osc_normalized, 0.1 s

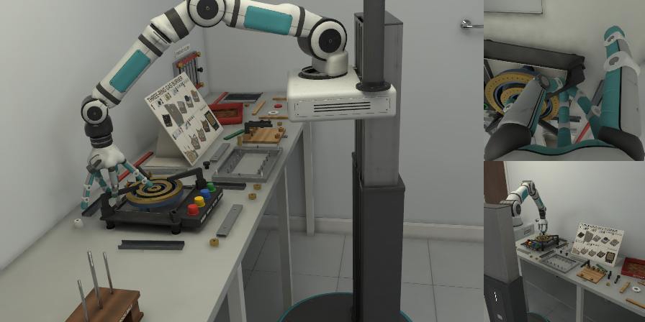R 683 213 108, -3 -2 -100, 55 -84 0, 4, tips 0 -10 146, 92 -30 145, 6 8 146, -6 8 146, -100 -32 140. Base. Camera 146 1563 735, 11 -92 -37, -99 -8 -8

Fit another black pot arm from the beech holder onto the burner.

[0.000, 0.000, 0.000, 0.000, 0.000, 0.000, 1.00, 0.000, 0.000, 0.000, 0.000, 0.000, 0.000, 0.000, 0.000, 0.000, 0.000, 0.000, 0.000, 0.000, 0.000, 0.000, 0.000, 0.000, 0.000]
